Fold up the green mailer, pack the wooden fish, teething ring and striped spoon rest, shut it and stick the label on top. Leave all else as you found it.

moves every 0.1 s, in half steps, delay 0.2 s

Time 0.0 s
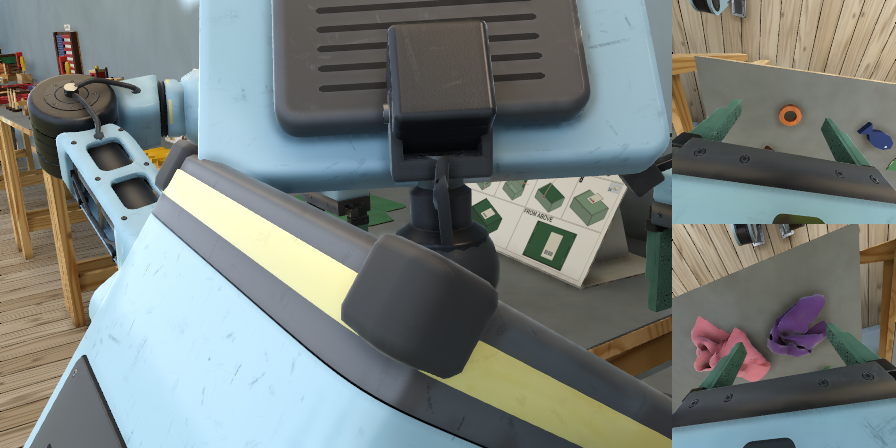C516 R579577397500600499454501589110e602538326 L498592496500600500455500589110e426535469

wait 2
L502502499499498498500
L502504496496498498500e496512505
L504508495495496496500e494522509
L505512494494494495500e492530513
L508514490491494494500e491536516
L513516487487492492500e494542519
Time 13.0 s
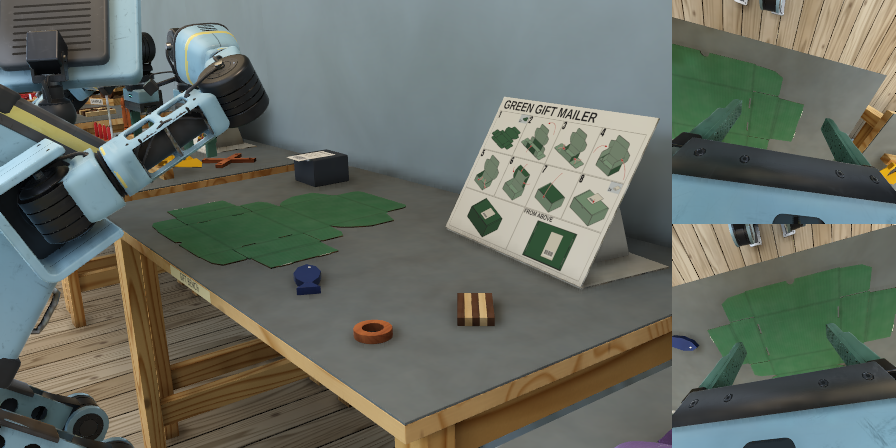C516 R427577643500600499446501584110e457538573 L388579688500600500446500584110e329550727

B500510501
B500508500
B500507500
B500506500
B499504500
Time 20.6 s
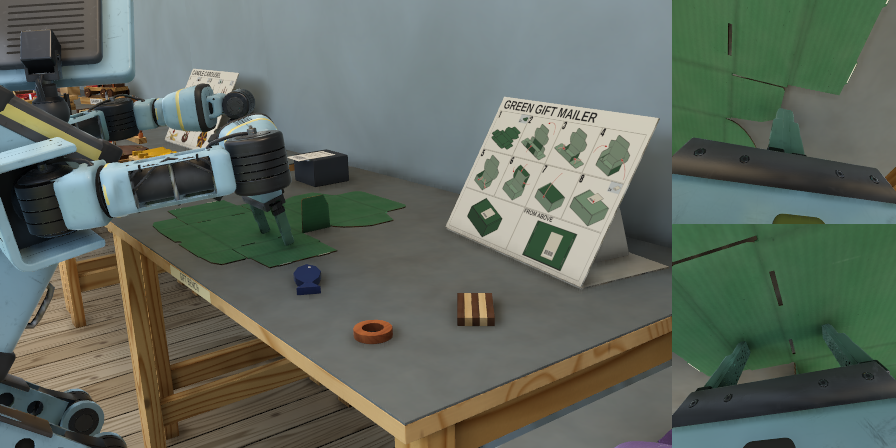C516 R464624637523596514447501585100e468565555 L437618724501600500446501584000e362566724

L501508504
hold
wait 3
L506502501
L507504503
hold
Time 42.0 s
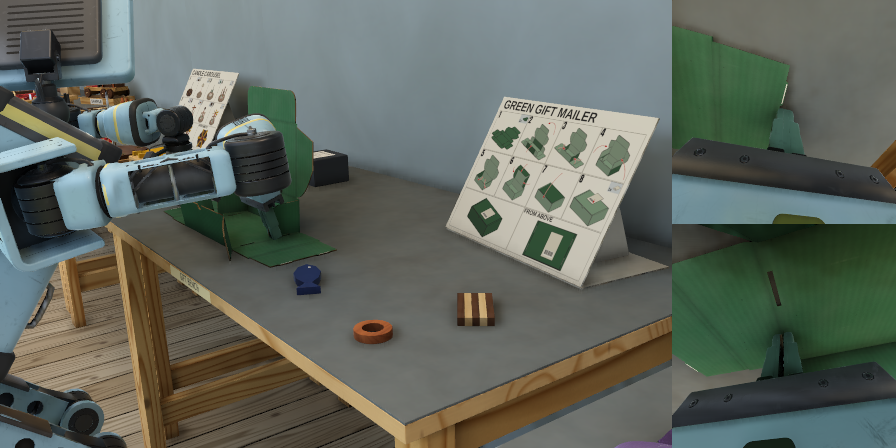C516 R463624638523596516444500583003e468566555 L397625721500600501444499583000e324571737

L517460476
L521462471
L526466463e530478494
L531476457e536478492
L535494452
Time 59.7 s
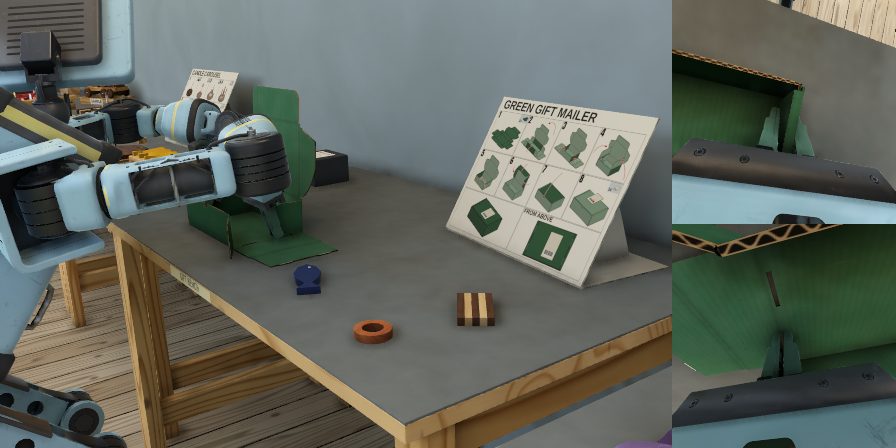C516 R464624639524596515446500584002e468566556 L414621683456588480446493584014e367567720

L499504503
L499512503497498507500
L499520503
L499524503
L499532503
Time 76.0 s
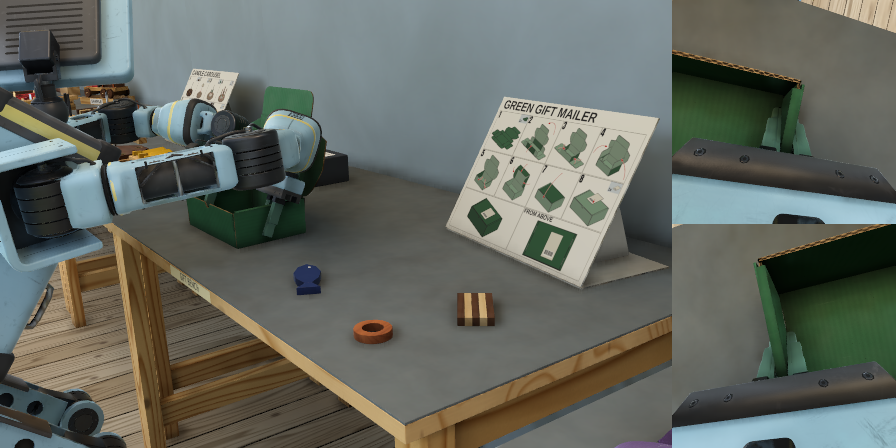C516 R457621635464590475444500583009e464568573 L415622683464590477445500584009e365568722

L512492511502500520500
L519492514511500519500e538478467
L522494514518500519500e545466457
L520496515522500519500e543464453
L515500514521500517500e535474459
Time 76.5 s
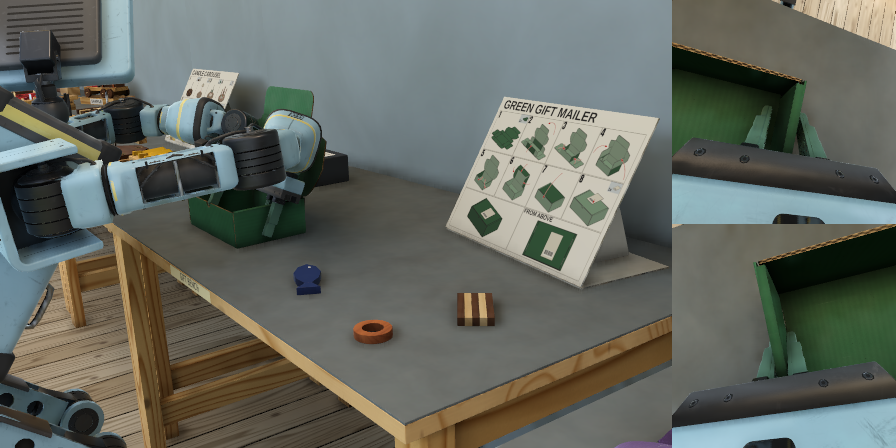C516 R457621635464590476446500584009e464568573 L417620685453586479445490583034e370566717

L511502509514500510500e519486475
Le508494490
L504502502
L504502502498500501466
hold
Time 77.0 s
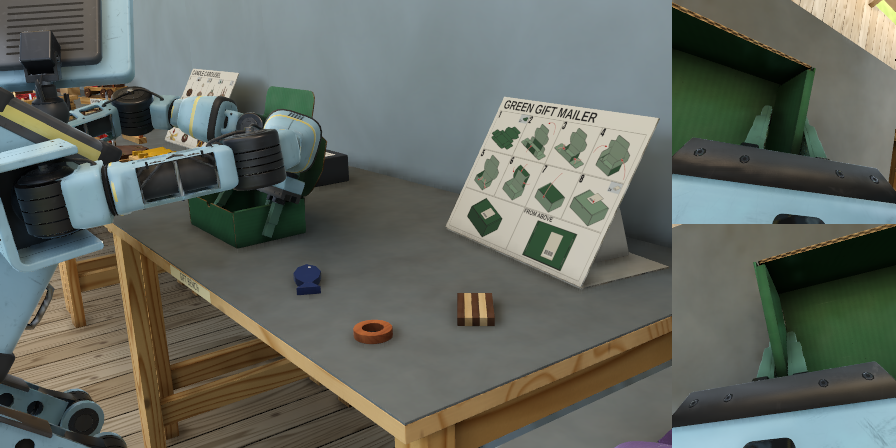C516 R457621635464590476446500584009e464568573 L419619687444583492447472580034e378560709

hold
hold
L504508499
hold
L504510499e511490488
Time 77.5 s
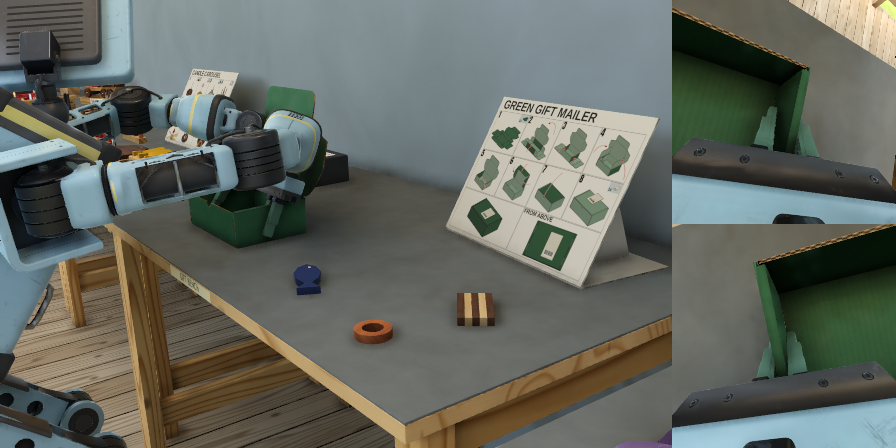C516 R457621635464590476446500584009e464568573 L419618688446583489446475581021e377560710

L503512498e510490486
L503512498e509492484
L503512498504502502500e509496492
L505512497497502499500
L505512497493502497500
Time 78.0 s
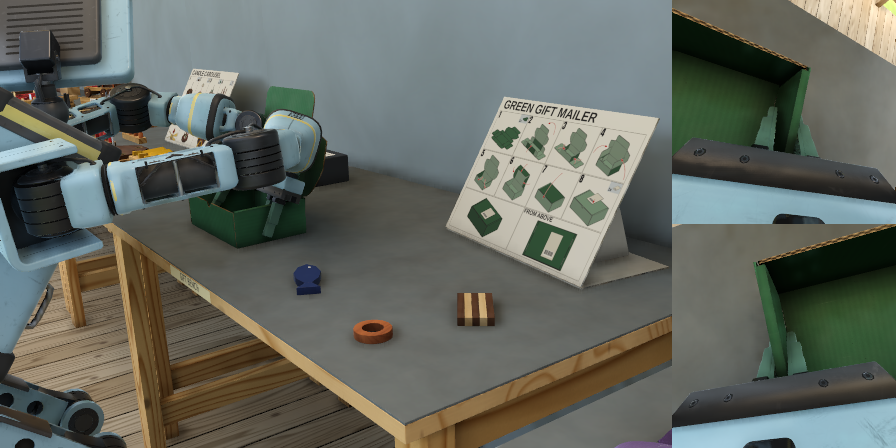C516 R457621635464590476446500584009e464568573 L419618688446583488446477581020e376558710

L505514497493502497500
L505514497493504497500
L505512497493504497500
L505512497494502499500
L505510497494502499500
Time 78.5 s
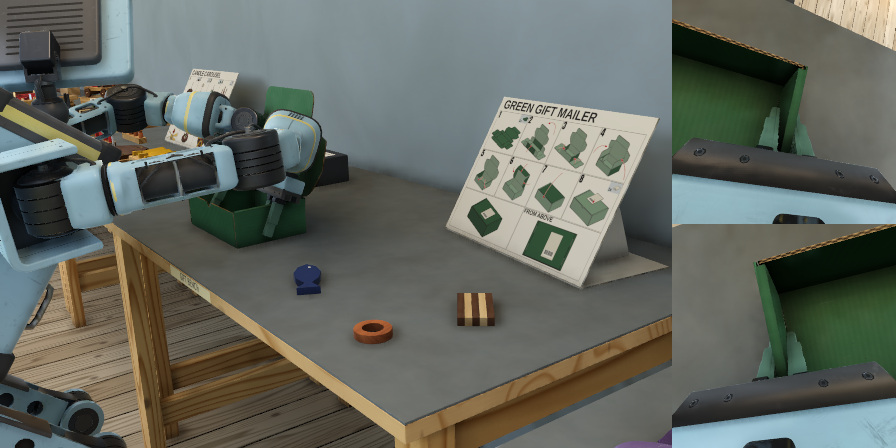C516 R457621635464590476446500584009e464568573 L420618687453586478444491583013e373559714

L505508497494502499500
L505508497494502499500
hold
hold
hold
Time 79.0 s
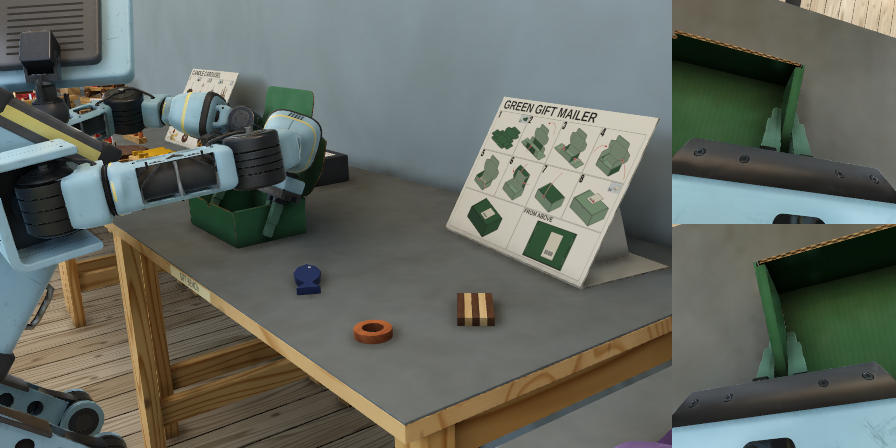C516 R457621635464590476446500584009e464568573 L420619687457586472445500584009e370560716

R500540490
R501548487e499524506
R501550487
R498552487
R498552487
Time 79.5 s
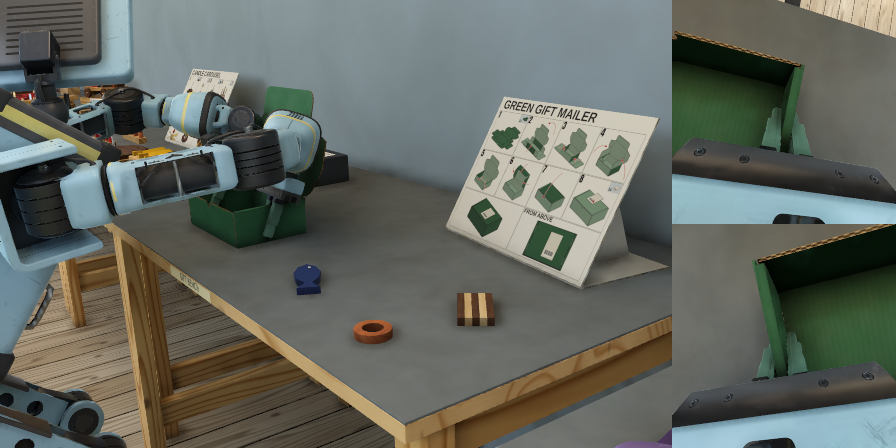C516 R457622635465591477446500584010e464567572 L420619687457586472445500584009e370560716

R498554487
hold
R497552485
hold
hold
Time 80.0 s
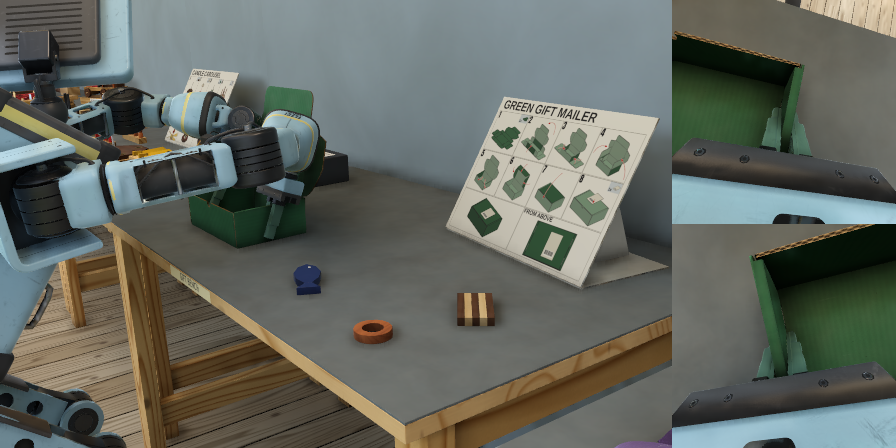C516 R458623636467592479446500584009e464567572 L420619687457586472445500584009e370560716

R497544485484500523504 L506506498497500499517
R497536485 L506504498497500499521
R495530486 L507500500500500500500
R495526486 L508488504502500496500
L511466509506500488500
R495528486 L516448516512500482540e481450501
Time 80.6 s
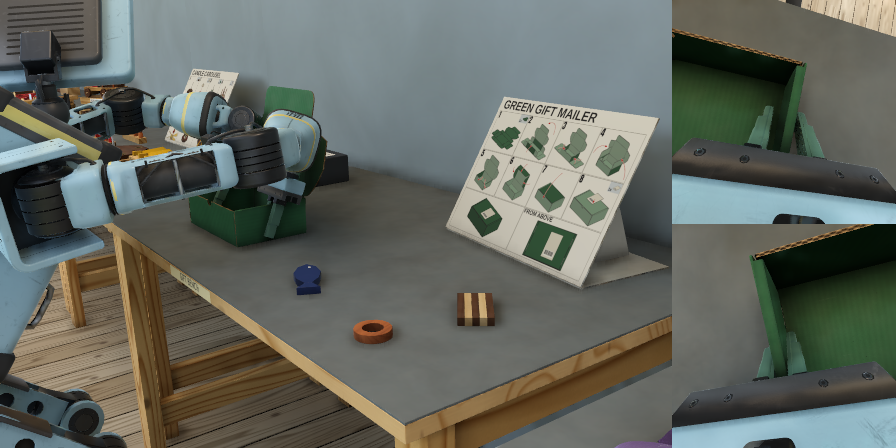C516 R458622635465591477445500584009e464567572 L420618686458586472445500584030e370560716

L523434526517500476500e474442501
L524426539516500474500e467450505
L522440567509498477500e470474513
L520462593500498483500e474492515
R494530487 L519474606498498487500e482500512
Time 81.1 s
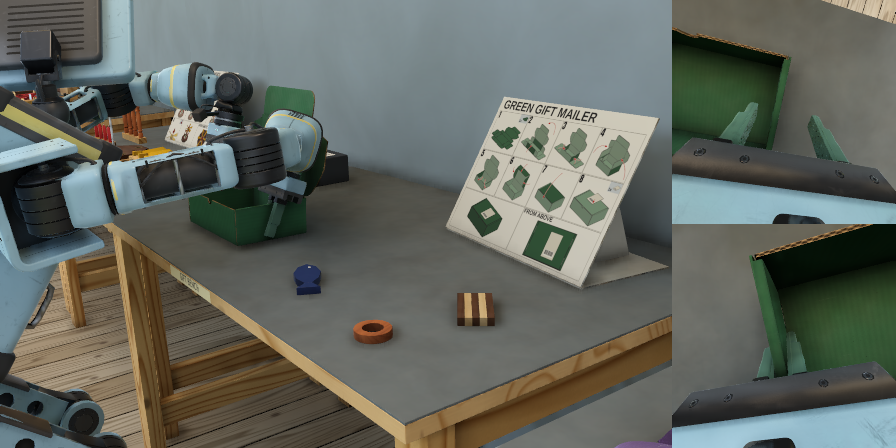C516 R458622635464590477445500583009e464567573 L425601694476596483446502584070e365549717

L518474604497498488500e488502508
L520476603495498486500
L520480600497498488500
L528492576499498491500
L538504552499500496500
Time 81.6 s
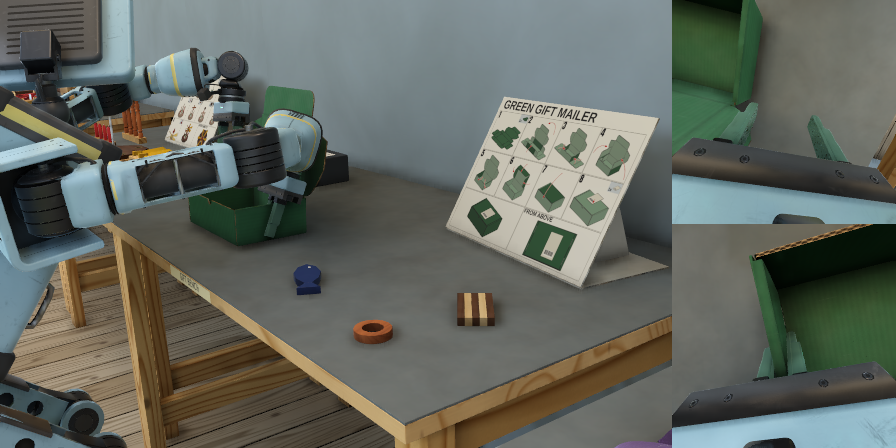C516 R458622635465591477445500583009e464567573 L429593722490597480445511582070e360549720

L542510539499500496500
L543512517
L545514488500500500500
L549514469
L532506473
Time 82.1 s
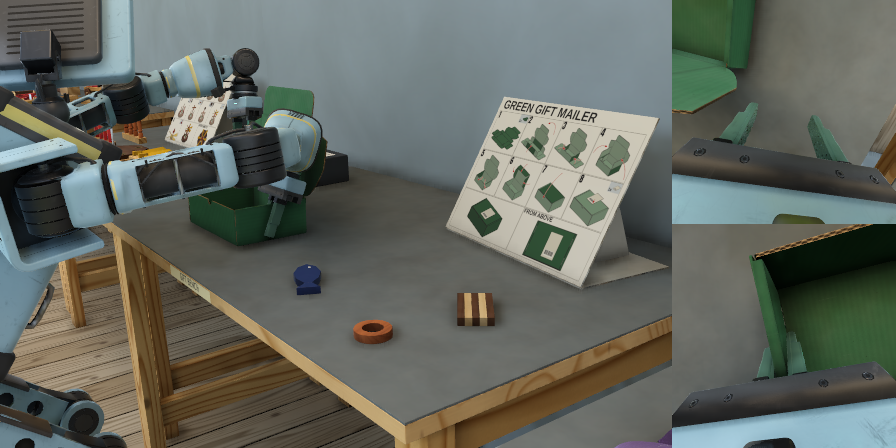C516 R458622635465591476445500583009e464567573 L438593733495598479445515582070e373553712

L507498478502500499500
L491492484503498498500
L488492482
L490492478501500497500e463476530
L486492480502500496500e455476531
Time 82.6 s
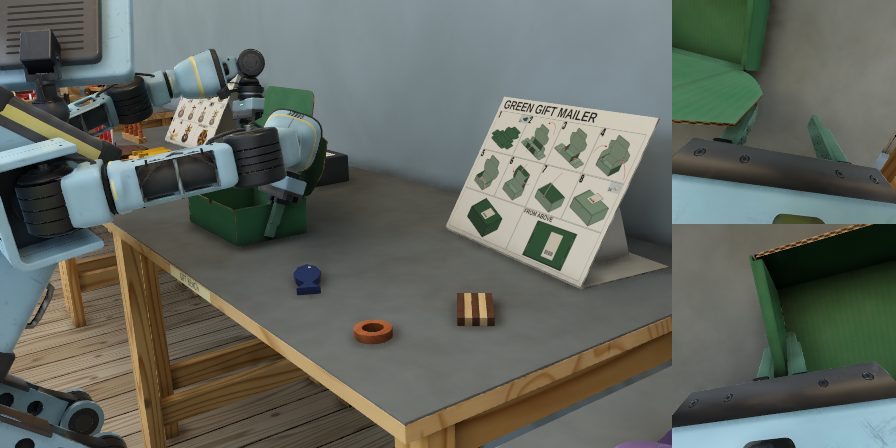C516 R458622635465591476445501583009e464567573 L442593727495598481444514582070e375553709

L475488478506500491500
L469486473508500487500
L468486464512500482500
L476486451516502474500
L489488442518502470500
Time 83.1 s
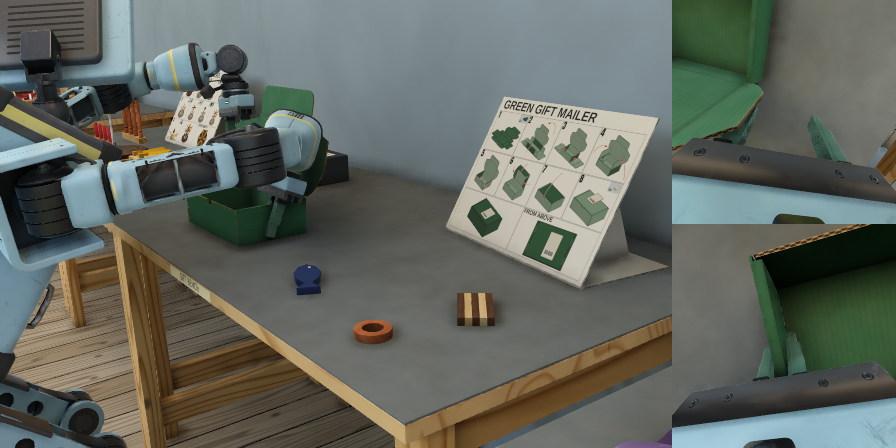C516 R458622635465591476443500582009e464567573 L435590719503599485445514582070e361547719

L511492439520502469500
L533496446520502469500e491500504
L551502458517500469500
L564510473516500470500
L575518490516500474500
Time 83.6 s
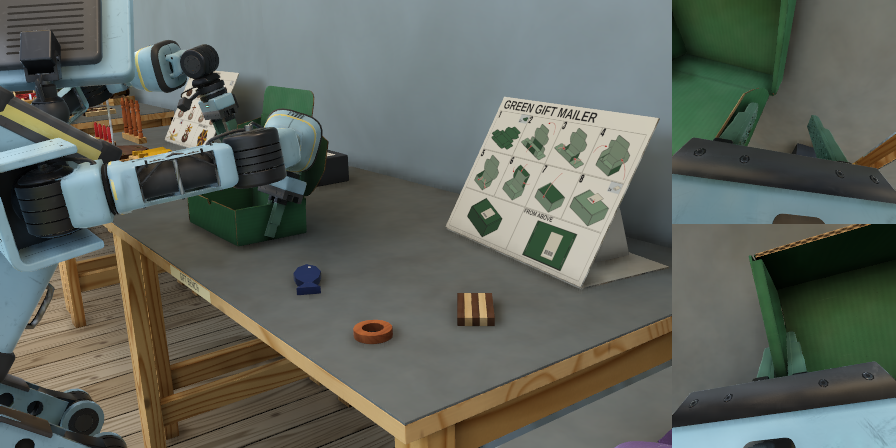C516 R458622635465591476444500583009e464567573 L437587704530595503450513585070e348543725

L574522502512502479500
L559522508510502486500
L535514508507498493470
L504500499503496501500e501490494
L474486484503496508500e491476494
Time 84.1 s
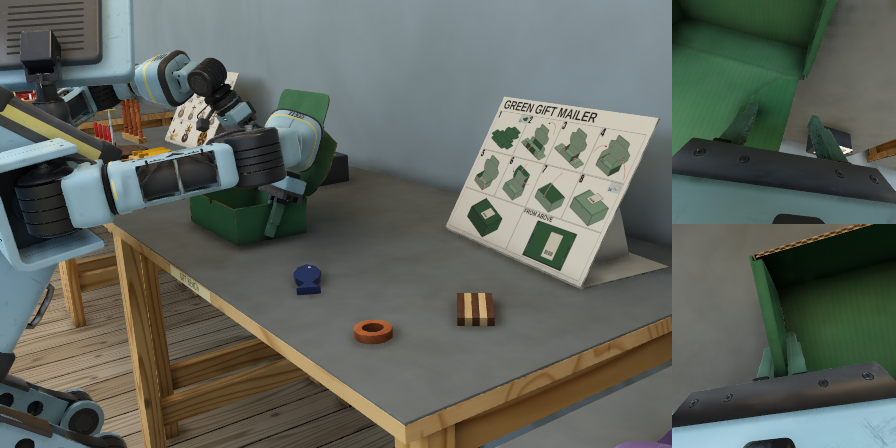C516 R458621636464590476446500584009e464567573 L452591703548586514453512587070e355546722

L447470473505494514500e485474496
L430464461504492519490e488488501
L419470456501492523500e496496501
L422492461498494528500e497500502
L436524471488498532500e501510504
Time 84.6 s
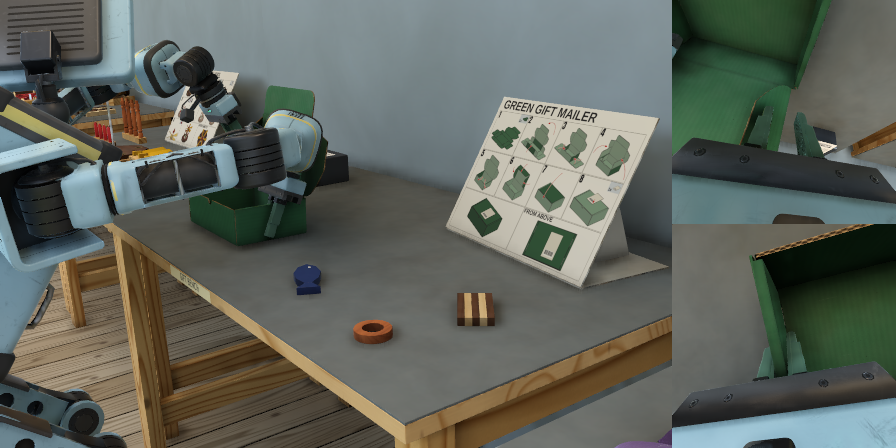C516 R458622635465591477445500584009e464567572 L440584695539590518448505585030e353542721

L448548477482500534500e503520508
L453558481479500534500e504526509
L456556482481500532500e506526508
L460552484483500531500e506528508
L465542485484500526500e503524508
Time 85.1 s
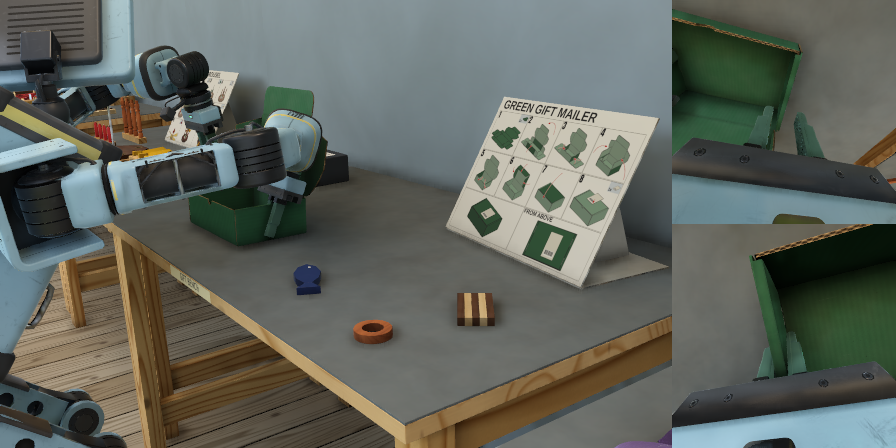C516 R458622635465591477445500583009e464567573 L424593688512599507446501584030e353545723

L476530490488500518500e503518505
L488518494494500512500e501506502
Le503506501
hold
hold
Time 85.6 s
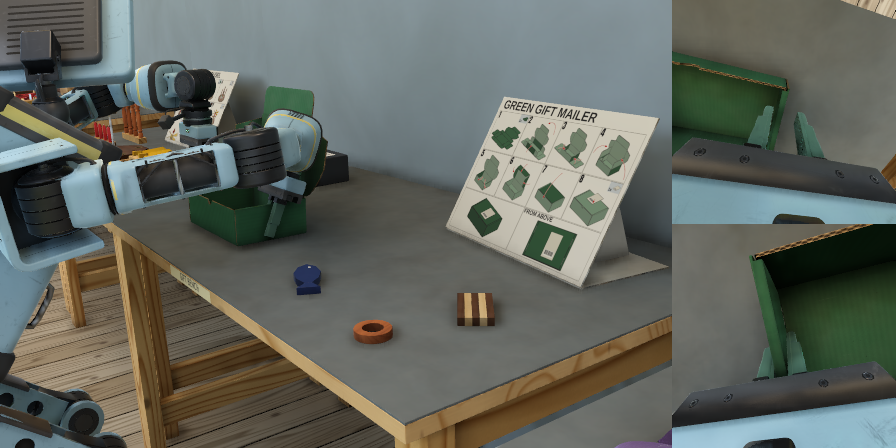C516 R458622635465591477445500583009e464567573 L416601685494600496445500584030e354550724

hold
L504514499498500501497
L504528499
L506548498498502504495
L508564497496502508500e513526501
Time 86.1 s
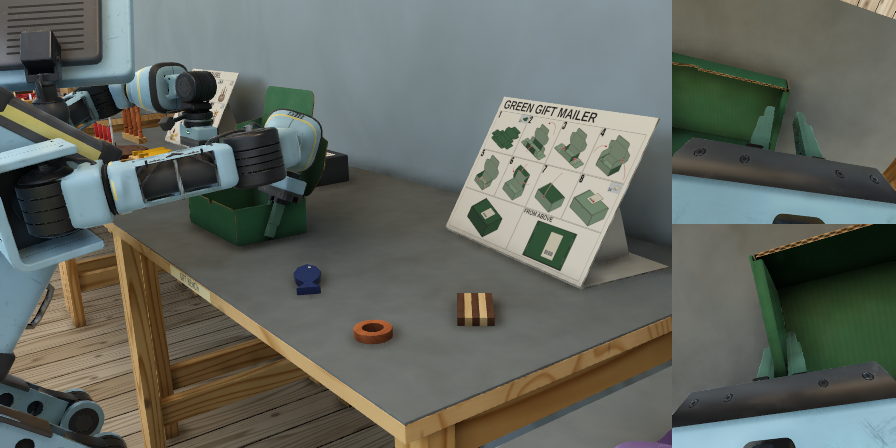C516 R458622635465591477445500583009e464567573 L417603684494600495445500584027e354551724

L510568500496500508500
L511566505496500505490
L508556504496500505500
L508544504496500505500
L506532501
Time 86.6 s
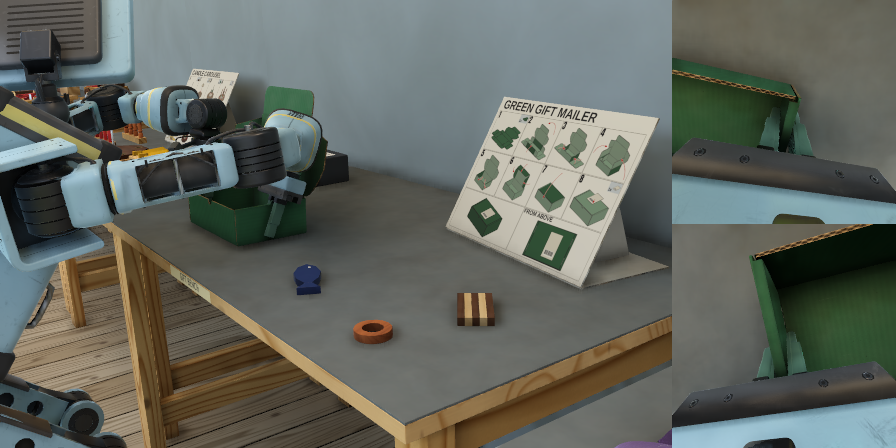C516 R458622635465591477445500583009e464567573 L418619684488599492446500584012e358559725

R494528487488502518515 L503524501
R493518490485502525500 L503518501
R495506493481502532514 L504516502500500500488
R501490497482502530500e488510535 L504514502
R503476498e489488527
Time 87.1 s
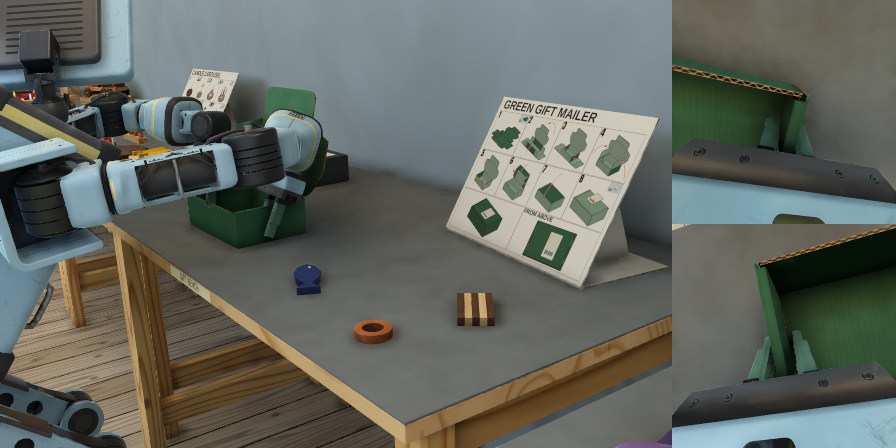C516 R457621635461589474445500584030e464567573 L418625684487599491446501584012e359563725

R507452500498502504500e495466503
R509430503511500488540e500446478
R522426497517500479500e502444467
R540432492517502479500e501452458
R569450484519502485500e504472463 Le501500497
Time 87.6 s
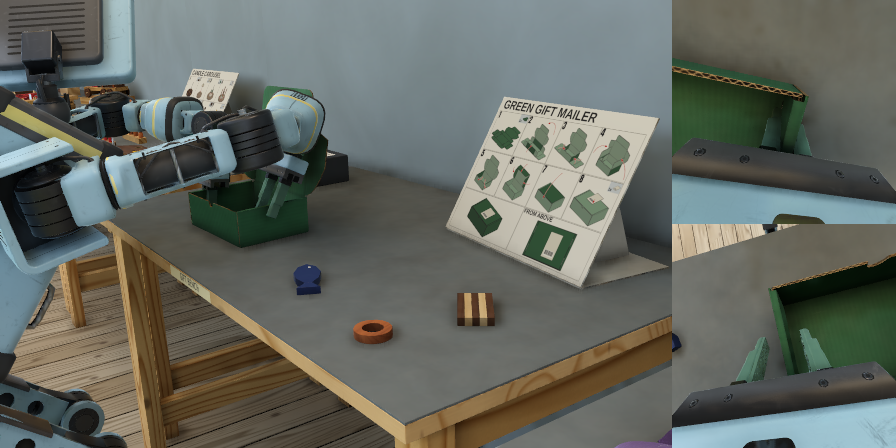C516 R459608635461589475445500584051e463560575 L419625685488599491445501584009e359563725

R591466477518502490500e507490468
R600474473515502494500e505494475
R600474473515502494500e503494483
R600474473514502493500e500496490
R597478475514502493500e501498504
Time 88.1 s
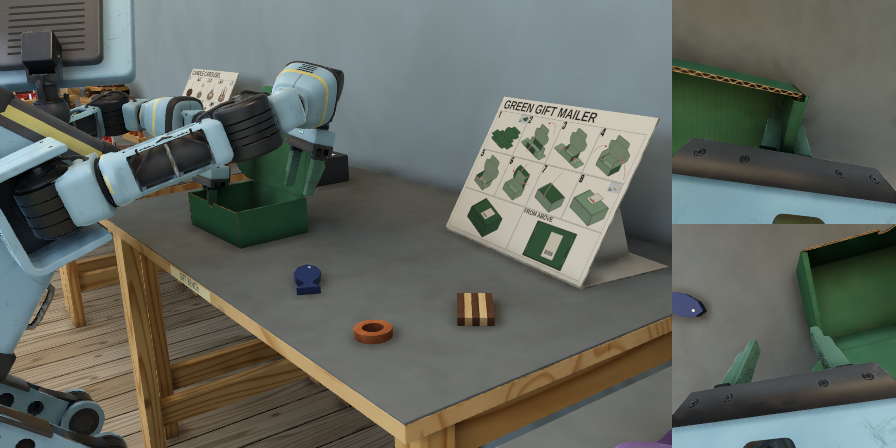C516 R480596629471595490447493584070e463553565 L419625685488599491445501584009e359563725

R579490494511500495500e494502526
R560504513
R549512522503500498500
R533512526
R512510531
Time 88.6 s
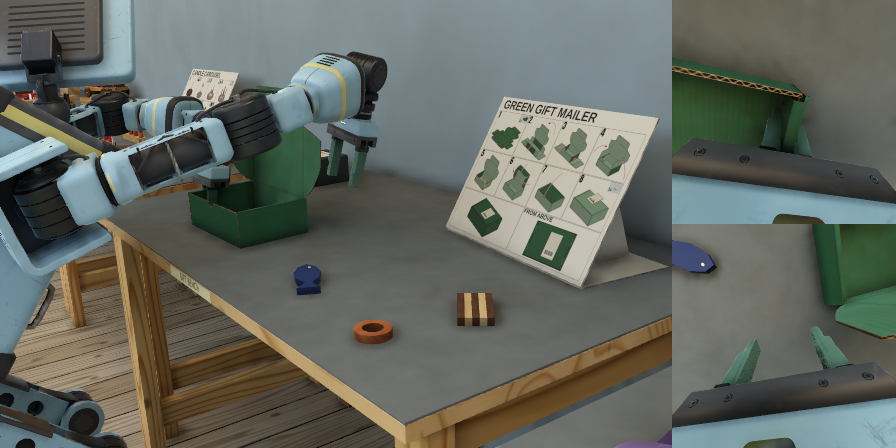C516 R501593626475597500447486584070e462553571 L419625685488599491445501584009e359563725

R497506538
R493506539e457514583
R486508536e468510559
R483504531e488502521
R489500520
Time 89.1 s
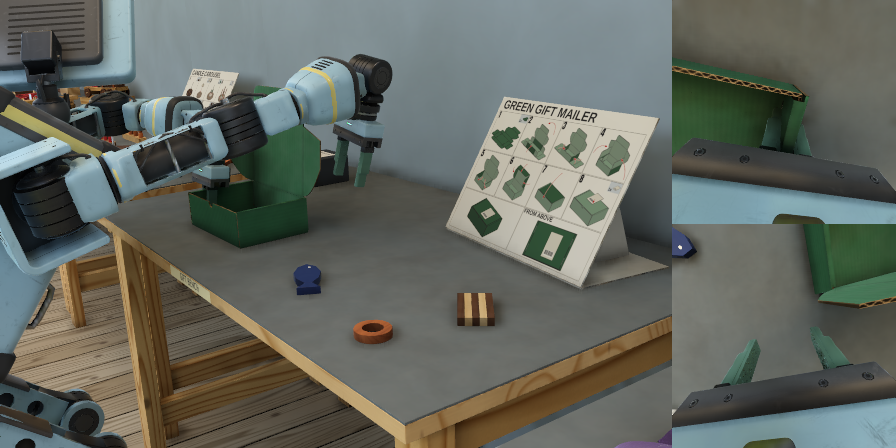C516 R502594635476597501447486584070e454556591 L419625685488599491445501584009e359563725

R495500511
hold
R501502502
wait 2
R500500500502500499500e528494456
R495496496502500496500e546490422
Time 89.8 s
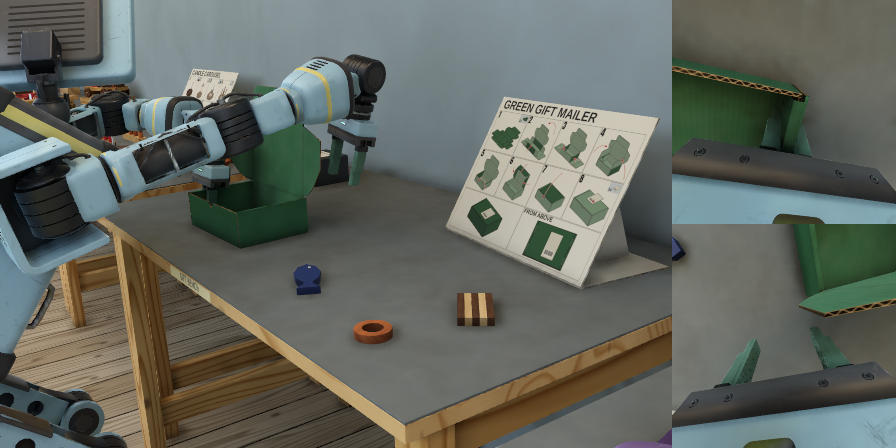C516 R500594638476597501447486584070e452557594 L419625685488599491445501584009e359563725

R492492491504502495500
R488492494504502495500
R480490489504502492500
R473484485508502490500
R469482480509502489500
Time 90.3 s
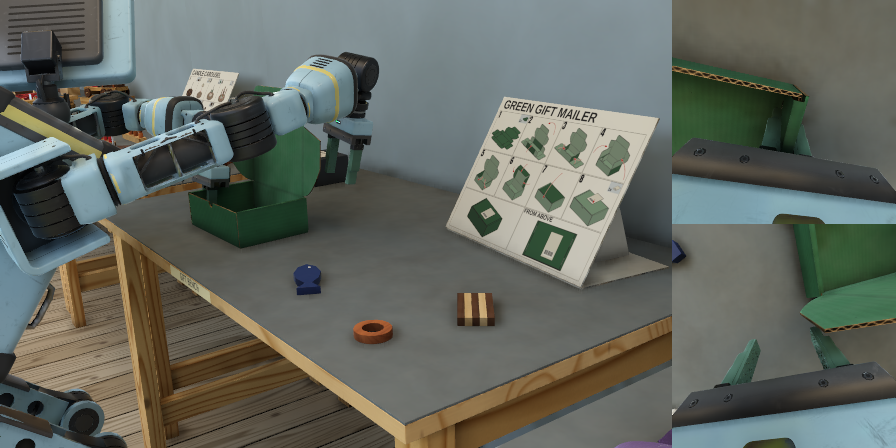C516 R498593637480598503447487584070e460555579 L419625685488599491445501584009e359563725

R458484481510500486500
R443488481510500486500
R436490491512500482500
R434494509516498477500
R445494530518498473500
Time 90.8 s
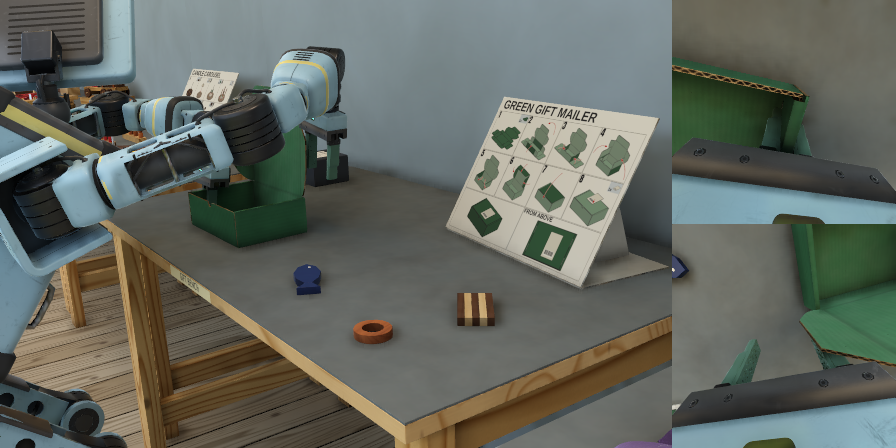C516 R488589632492599511447486584070e465552556 L419625685488599491447501585009e359563725

R461494549520498472500
R480496562520498472500
R499500573520498472500e496490529
R518508575516498474500
R531516571516498477500
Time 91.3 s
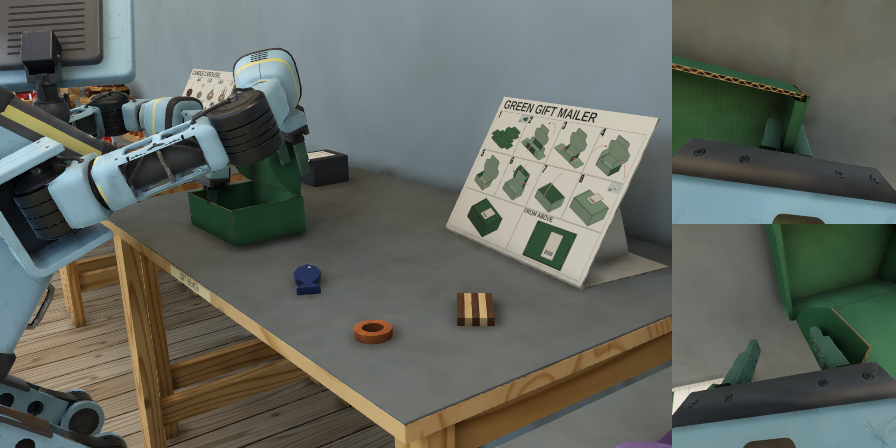C516 R476587640518595527444487582069e465550550 L419625685488599490447502585009e358563725

R534520557512500482500
R529518538506500488540
R511506519504504495500
R493492505504510499500
R465474495504520502500
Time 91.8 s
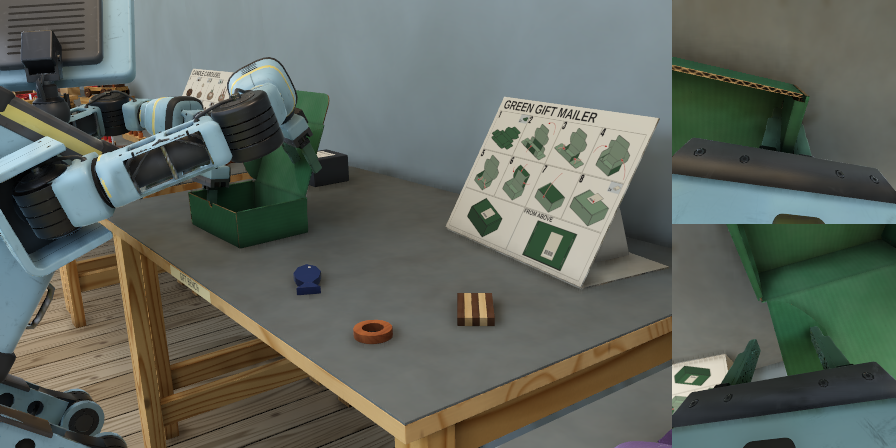C516 R482590656534586539440488579075e464551558 L419625685488599491445501584009e359563725

R445456487506532505500
R430444483507540507500
R423440480508544509500e475444513
R438436487515550511500e476454519
R461436500525558515500e486482526
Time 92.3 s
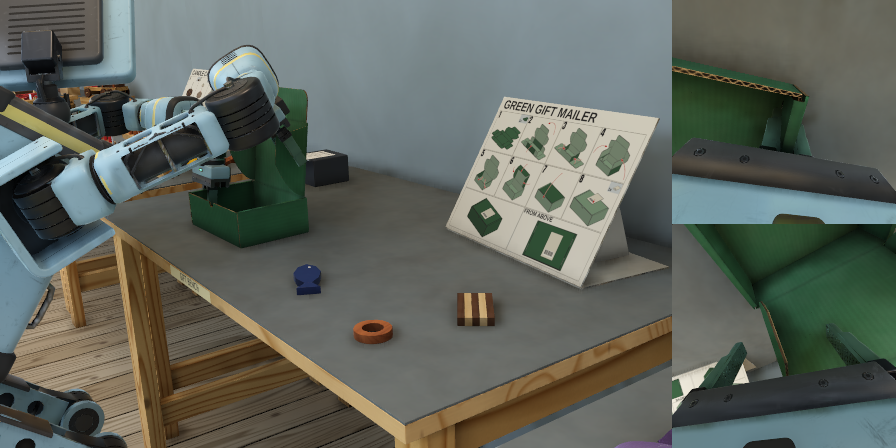C516 R471581654540584535460482590110e462545560 L419625685488599491445501584009e359563725

R492444513532562519500
R516452523538562520500
R526454528541560518500
R528456527541560518500
R528456527541560518500
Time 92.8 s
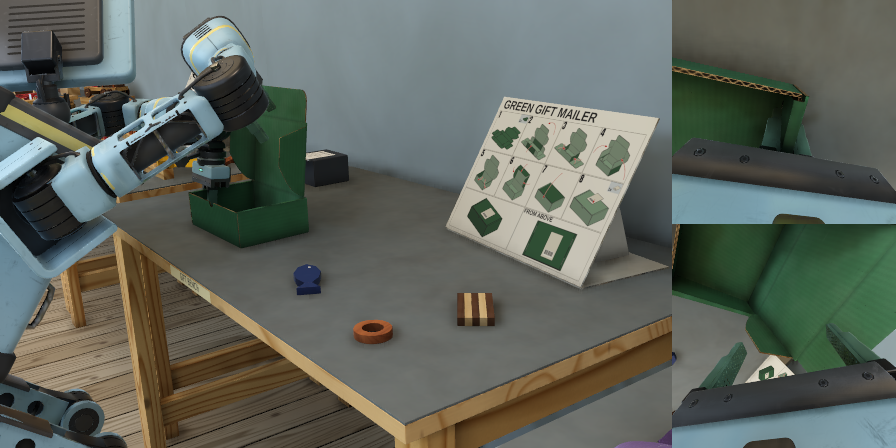C516 R464565655547582532514457589110e458538565 L419625685488599491445501584009e359563725

R528456527541558518500
R538480530533548513500
R549514536520530508500
R561532543507514507500
R567530544498504508460
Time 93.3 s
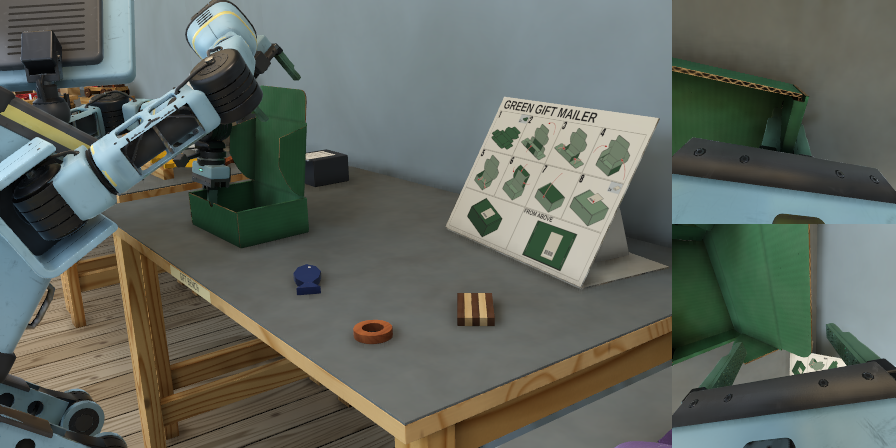C516 R471554662553577535560437548110e455536571 L419625685488599491445501584009e359563725

R562528540496500505460
R553530534500500500460
R536530524508500487466
R517534510515500475460
R507534503518500470490
